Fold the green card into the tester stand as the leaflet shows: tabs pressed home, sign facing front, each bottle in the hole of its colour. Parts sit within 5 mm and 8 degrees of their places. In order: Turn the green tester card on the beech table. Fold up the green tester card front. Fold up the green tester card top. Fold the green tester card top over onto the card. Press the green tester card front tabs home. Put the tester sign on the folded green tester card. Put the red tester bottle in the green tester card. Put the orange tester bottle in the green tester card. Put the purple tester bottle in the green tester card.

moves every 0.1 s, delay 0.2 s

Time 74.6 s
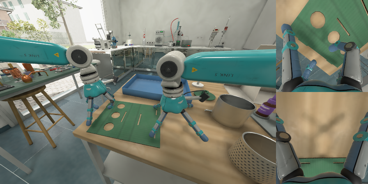C530 R533568311520598495417515446126t500395599i604500600m500604600r396500600e581506272 L461565328517598496596482479047t500530611i590500614m500470611r410500614e390499296 E513530

R500503500
R500503500
R499503499
R499504499
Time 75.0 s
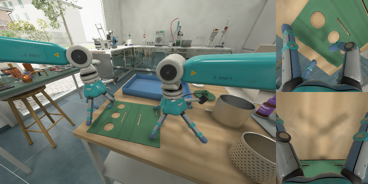C530 R533570311520598495417515446126t500395599i604500600m500604600r396500600e581507272 L461565328517598496596482479047t500530611i590500614m500470611r410500614e390499296 E513530

R500498499
Rm500502498r498500498
hold
Rm500502498
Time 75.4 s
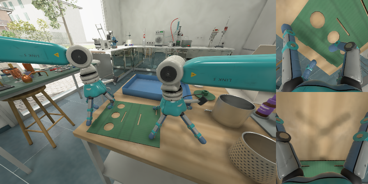C530 R533571311519598496417514446126t500395599i604500600m500604600r396500600e581507272 L461565328517598496596482479047t500530611i590500614m500470611r410500614e390499296 E513530

Rm500502497
Rr498500497
Rm500503496
Rm500503497r498500497 L500501499
Rr497500496 L501503500
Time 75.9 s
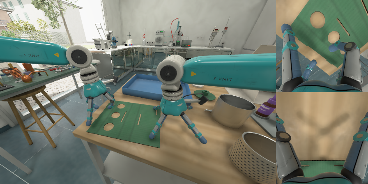C530 R533571311520598495417514446126t500395599i604500600m500604601r396500600e581507272 L461565328517598496596482479047t500530611i590500614m500470611r410500614e390499296 E513530

Rm500502497 L501504500
L500504500500501500500
Rr497500496 L500504499
L500504499
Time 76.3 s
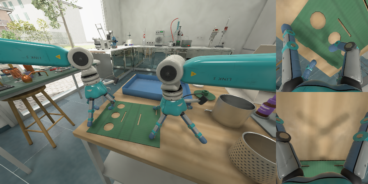C530 R533571311520598495417514446126t500395599i604500600m500604600r395500600e581507272 L461567328517598496596482479047t500530611i590500614m500470611r410500614e391500296 E513530

L500503499
Rr497500495 L500503499
Rm500503496 L500503499
L500503499
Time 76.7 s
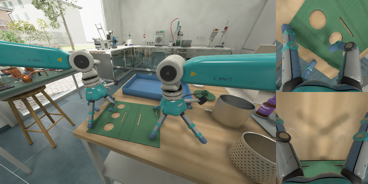C530 R533571311520598495417514446126t500395599i604500600m500604601r395500600e581507272 L461569328517598496596482479047t500530611i590500614m500470611r410500614e391501295 E513530

Rr497500496 L500503499
Rm500503495 L500503499
Rm500502497 L500503499i505500496
Rm500501498r497500496 L500504499
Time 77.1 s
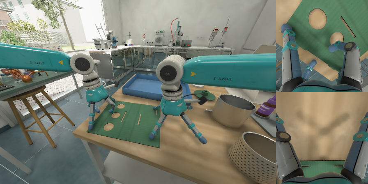C530 R533571311520598495417514446126t500395599i604500600m500604600r395500600e581507272 L461571328517598496596482478047t500530611i590500614m500470611r410500614e391502295 E513530

L500498499i505500496r495500496
Li505500495r495500496
Rr497500495 Li503500497m500499501
Li502500498r496500497
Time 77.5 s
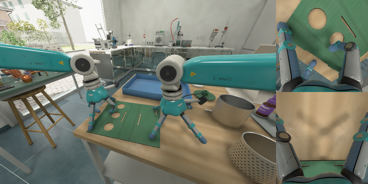C530 R533571311520598495417514446126t500395599i604500600m500604601r396500600e581507272 L461571328517598496596483478047t500530611i595500610m500470611r408500613e391502295 E513530

Rm500503496 Li501500499
Rr498500498
R500500499r499500499 Li503500498r498500498
R500503499m500503496 L502499499
R500507499 L504499499i502500498
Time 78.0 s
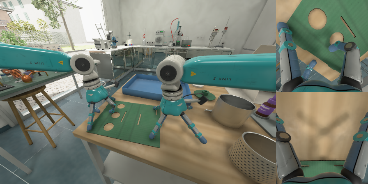C530 R533571311520598496417514446126t500395599i604500600m500604600r396500601e581507272 L462571328517598496596483479047t500530611i595500610m500470611r405500610e391502295 E513530

R500509499m500503496r498500497 L505499499
R500509498 L504500499
L504500499
R500507499 L505499499
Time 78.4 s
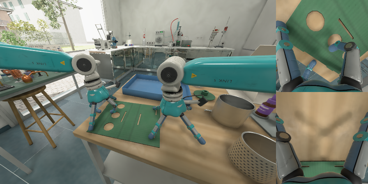C530 R533572312518598497417513446126t500395599i604500600m500605599r395500599e582508272 L463571328517598496596483479048t500530611i596500608m500469611r405500610e392502296 E513530

L505499499
L505500499
L506500499m500502500
L505500499
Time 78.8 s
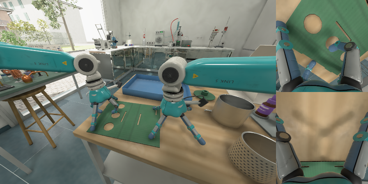C530 R533572312517599497417512446126t500395599i604500600m500605599r395500599e582508272 L465571327517599496596483479050t500530611i596500608m500467611r405500610e394502297 E513530

L504500499500500499500m500505500
Lm500507500
L503501499500500499500m500508499
Lm500509499
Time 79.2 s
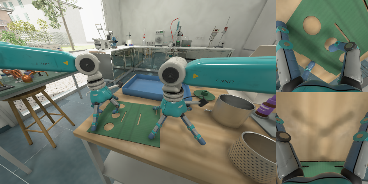C530 R533572312517599497417512446126t500395599i604500600m500605599r395500599e582508272 L466571327516599497596483479053t500530611i596500608m500464612r405500610e394502297 E513530

Lm500510499
Rr498500498 Lm500511499
R500507499 Lm500512498
R500508499 L504500499m500512498
R501509498m500503496 L505500499m500513498
Rr497500496 L506500499
L506500499m500514497
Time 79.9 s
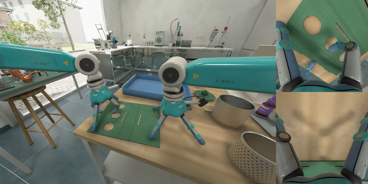C530 R533572312516599498417512446126t500395599i604500600m500605599r396500600e583508271 L466571327516599497596484479052t500530611i596500608m500465612r405500610e394502297 E513530

Rr497500496 L507499499m500515496
L507498498m500516496
L506497498m500517495
L506496499m500518494
Rr497500496 L506495499m500519493
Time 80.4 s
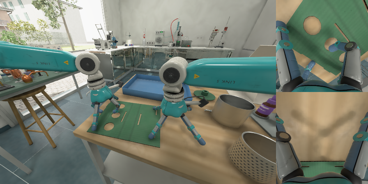C530 R533572312516599497417512446126t500395599i604500600m500605599r395500599e583508271 L466570327516599497596484479053t500530611i596500608m500464613r405500610e395502297 E513530

L506493499m500520492
L506492499m500521492
L506491498m500521491
Rr497500495 L507490498m500522490
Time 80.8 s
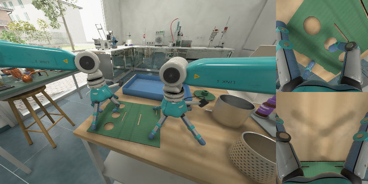C530 R533572312516599497417512446126t500395599i604500600m500605599r395500599e583508271 L466568327516599497596484479052t500530611i596500608m500464613r405500610e394501297 E513530

L507489498
L508489498m500522489
L508488498m500522489
L509488498500501499500m500522489
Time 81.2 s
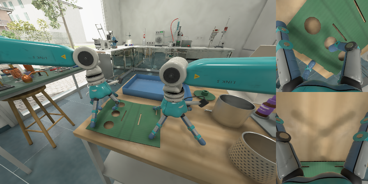C530 R534572312516599497417512446126t500395599i604500600m500605599r395500599e583508271 L466565327516599497597484479051t500530611i596500608m500466613r405500609e394500298 E513530

L511487498500501500500m500522489
L512487497500501501500m500522490
L514487497500501501500
L512488497500500502500m500509497
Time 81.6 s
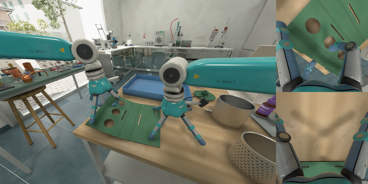C530 R534572312516599497417512446126t500395599i604500600m500605599r395500599e583508271 L467561327515599497597485479049t500530611i596500608m500468610r405500609e394498299 E513530

L508487498501500504500m500489506
Rm500502497 L509487498501500505500m500484508
R501508498 L512487498501500505500m500487506
L513488498501500505500
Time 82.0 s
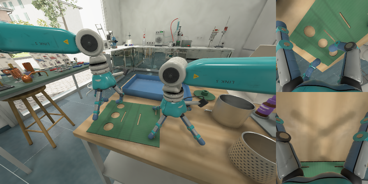C530 R533572312516599497417512446126t500395599i604500600m500605599r395500599e582508271 L471555326511599498597489479034t500530611i596500608m500483605r405500609e398496302 E513530

L514488497501500504500
L515488497501500503500m500498500
L517489496500500502500
L519490496
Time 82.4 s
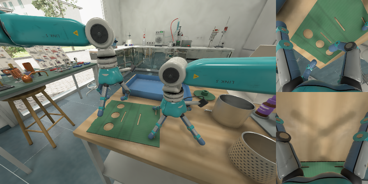C530 R533572312516599497417512446126t500395599i604500600m500605598r395500598e582508271 L478549324504600500598496479047t500530611i596500608m500471611r405500609e407493306 E513530

L519491496500500499500
Rr498500497 L519493496500500497500
L519494496499500496500
L519494496499500496500
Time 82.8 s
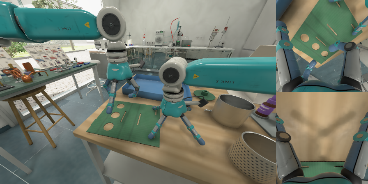C530 R533572312516599497417512446126t500395599i604500600m500605598r395500598e582508271 L485546323503600500598497479048t500530611i596500608m500470611r405500609e413492308 E513530

Rm500502498 L509496498
L493498502
L481499504500500501500
L477500505500500502500
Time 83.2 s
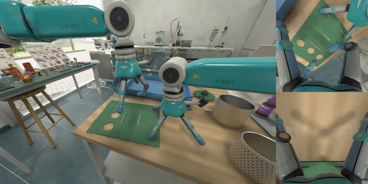C530 R533572312516599497417512446126t500395599i604500600m500605599r395500598e582508271 L492544321508600499597492479048t500530611i596500608m500469611r405500609e417492309 E513530

L476500506t500496500m500505500r499500499
L476501506500500501500
L475502506500500500500m500505500
Rm500503496 L474502506500500499500t500498500m500501500
